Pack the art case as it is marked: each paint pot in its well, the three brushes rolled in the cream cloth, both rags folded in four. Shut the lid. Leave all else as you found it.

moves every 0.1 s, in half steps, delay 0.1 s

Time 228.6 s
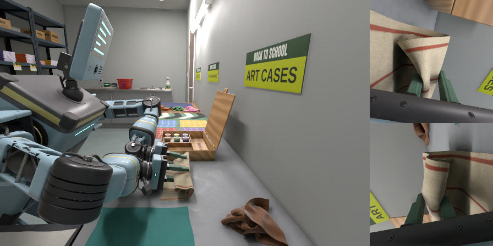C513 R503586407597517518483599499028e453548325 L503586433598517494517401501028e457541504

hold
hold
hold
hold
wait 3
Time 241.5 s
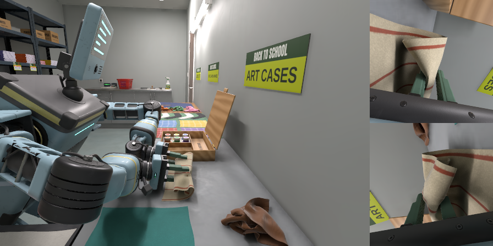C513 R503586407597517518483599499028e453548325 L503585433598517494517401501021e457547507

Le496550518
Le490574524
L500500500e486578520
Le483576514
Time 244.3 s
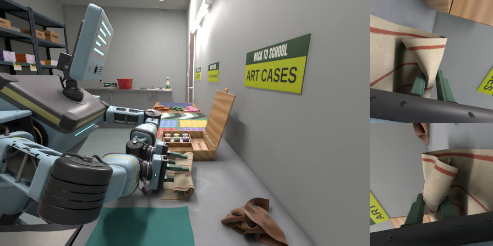C513 R503586407597517518483599499028e453548325 L503585433598517495517401500021e456557511

L500500500500500500500e505430472
Le503452480
hold
hold
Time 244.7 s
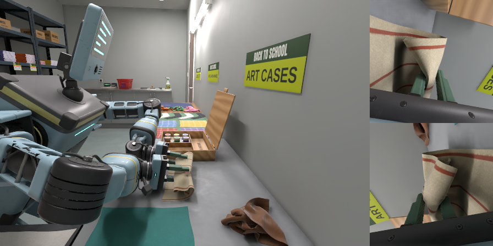C513 R503586407597517518483599499028e453548325 L504585433599516495516401500021e457543506

hold
hold
hold
hold
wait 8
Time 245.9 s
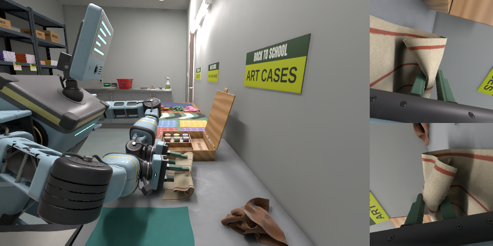C513 R503586407597517518483599499028e453548325 L504585433598517495517401500021e457543506

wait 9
L500502500500500500520
hold
L500506500500500503500
L500508500499500504500
L504508499499500504500
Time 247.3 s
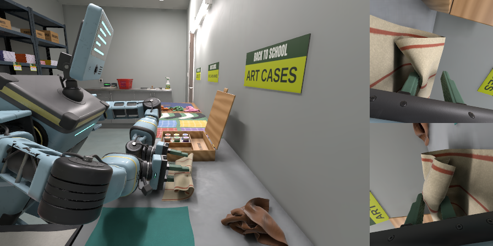C513 R503586407597517518483599499028e453548325 L503586433598518495518402500041e457543506

R500502500500498503500 L508508500499500504500
L516508501500500506500
R501500501500500503500 L521508501499500507500
R501502501500500506500 L521506501499500510500
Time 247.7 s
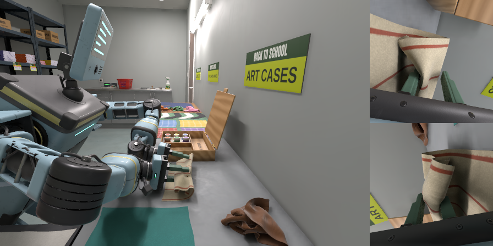C513 R503586407596518519482598499028e453548325 L505588433598521494521402501041e457544506

R503506500500500508500 L518506501500500511500
R504508499499500513500 L513508501500500514500e499490504
R506510500499500516500 L510510501499500516500e499490504
R504512501499500518500 L506510500497500517500
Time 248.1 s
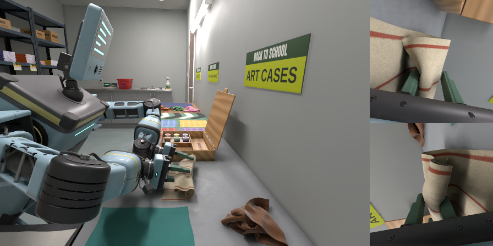C513 R504587407595525519475597498028e453546324 L509589433595530495530405502041e457543508

R503512500500500520500 L506510500499500518500
R504510499500500520500 L504510501499500518500
R503510500499500518500 L503508500500500517500
R503508500499500513500 L503506500499500513500
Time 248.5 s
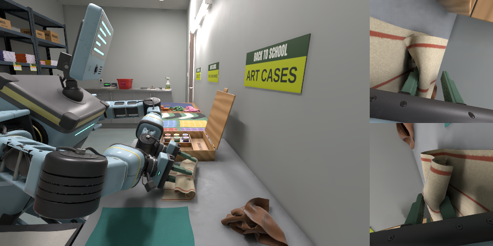C513 R505590407590539518461592498028e452544324 L511591433591542494542409503041e457542509

R503506500500500508500 L503504500499500507500
L501502501500500503500
R500502500499500501500 L500500500
hold
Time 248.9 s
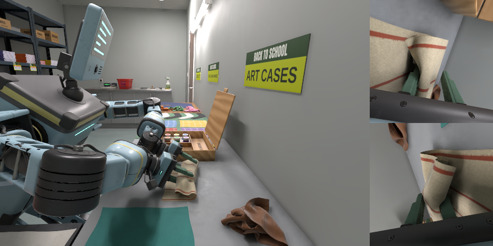C513 R505591407587545518455589498028e452543324 L511593434588548494548412503041e457542510

L500500500500500500500
hold
hold
L500498500500500500497
L500500500500500500496
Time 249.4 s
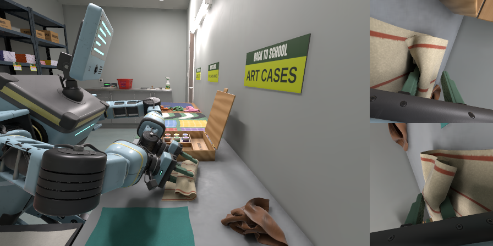C513 R505591407588545518455589497028e452543324 L511593434587548494548413503041e457542510

hold
L500500500500500500497
hold
L500500500500500500497
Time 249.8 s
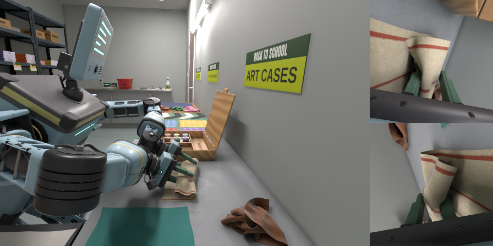C513 R505591407588545518455589498028e452543324 L511593434587548494549413503034e457542510

hold
L500498500500500500497
hold
hold
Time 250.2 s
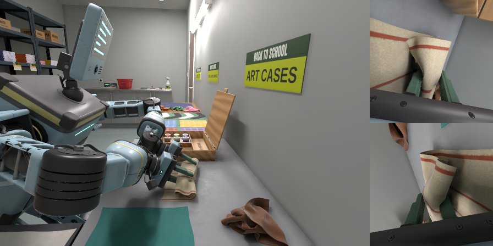C513 R505591407588545518455589498029e452543324 L511593434587549494549413503031e457542510

hold
L501500499
L500502500
L500504500
L500504500
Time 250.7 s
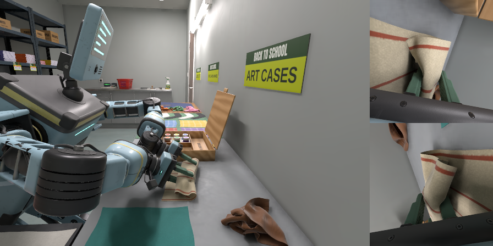C513 R505591407588545518455589498028e452543324 L511593434587549494549413502030e457542510

L500504500
hold
hold
L500500500
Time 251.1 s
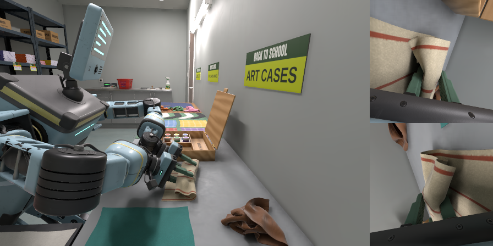C513 R505591407587545518455589497028e452543324 L511594434587549494549413503030e457543510

hold
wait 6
R500500500500500500514
hold
hold
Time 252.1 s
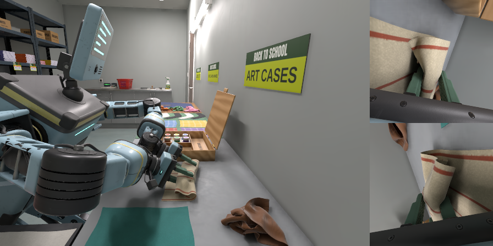C513 R505591407587545518455589497032e452543324 L511594433587549494549413503030e457543510

L500500500499500499497
hold
R497498500 L500502500500500500497
L500500500
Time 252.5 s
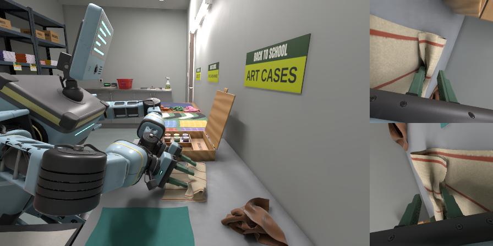C513 R505591407587545518455589497042e452543324 L511594434588548494548412503026e457543510

hold
L500500500
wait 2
L500500500500500500497
R500500500500500500540
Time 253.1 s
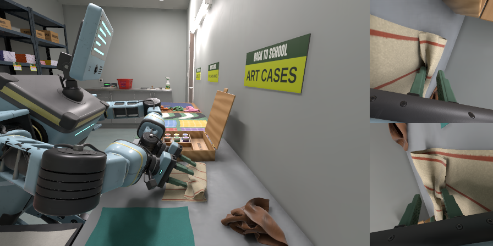C513 R505591407587545518455589497042e452543324 L511594434587548494548413503023e457543510

R497500500500500503540 L494500500500500503500
R492498500500500506540 L489500500
R484498499500500508527 L482498499499500507500
R477508497499500516463 L475498497500500511514
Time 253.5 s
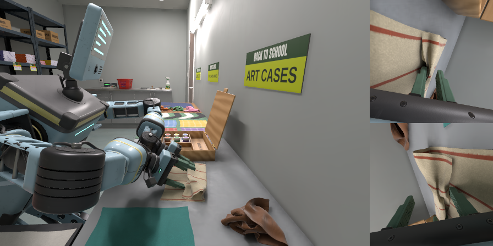C513 R504589407587546518454589497078e452542324 L509594434587550494550413503020e457543510

R476514496497500523500 L472496497499500516500
R480506497499500524500 L473492499499500518500
R483492497499500524500 L475488500499500524500
R484488496497500528500 L476486502499500527500
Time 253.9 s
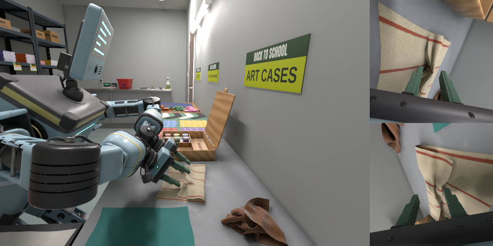C513 R499590407579559518441580496043e451539322 L503592433579560493561421504034e456541511

R486488497498500531500 L477486503499500527500e496478510
R486488497499500530500 L479486502497500528500e496478507
R487488496499500530500 L479484502499500530500e496482510
R487488496499500530500 L480484503499500530500e497486503
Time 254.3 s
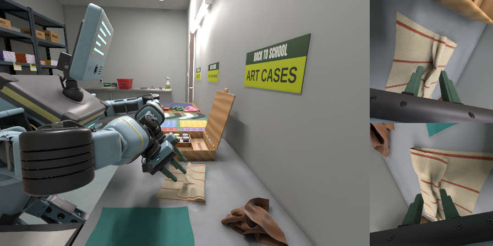C513 R496587406564575516424565495035e449532322 L498589433565576492576435505034e455537513

R490488496498500531500e497474506 L484486504499498530500e497488506
R491490494496500530500e500476511 L486486506499498530500
R491488494496500530500 L489486506500500528500
R491490494496502530500 L489488506500500528500
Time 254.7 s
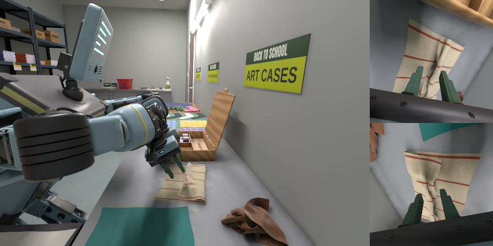C513 R494584405545588514412546494035e449527323 L495586434546588492589454506034e455534514

R494490494496502530500 L489486503499500530500
R494488494496500530500 L489486506500500531500
R493488493497500528500 L489484506500500531500
R493488493497500528500 L489484506499500530500
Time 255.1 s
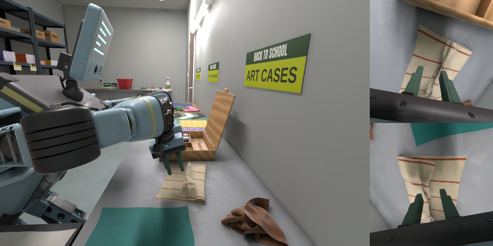C513 R492582403524596512403525493035e450525325 L492583436525596492597476506034e455534514

R491488494497500528500 L489486506500500528500
R493488496497500528500e510492521 L490486504500498525500
R494490497497502520500 L492490503500498520500
R497494497497502511500 L494494503500500514500
